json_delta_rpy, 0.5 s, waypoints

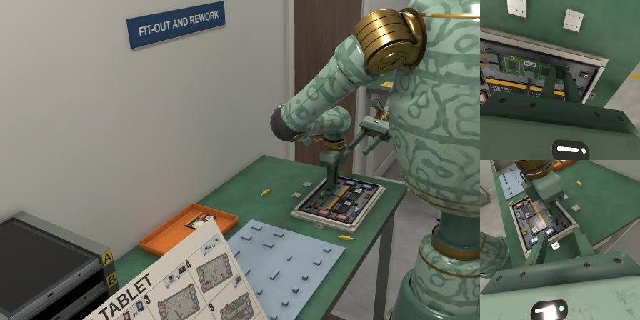R 454 28 105, -27 82 -51, 95 31 0, 50. L 392 154 33, 1 1 -100, 65 -76 0, 18. Base. Camera -778 769 717, 88 -23 -41, -28 -96 -5

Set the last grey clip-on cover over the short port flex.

{"right": {"position": {"x": 0.0, "y": 0.1, "z": 0.0}}, "left": {"position": {"x": -0.2, "y": -0.3, "z": 0.4}, "rotation": {"roll": 0.0, "pitch": 0.0, "yaw": -0.5}, "grip": 0.30}, "base": {"forward": 0.2, "left": 0.0, "turn_left": 0.0}}
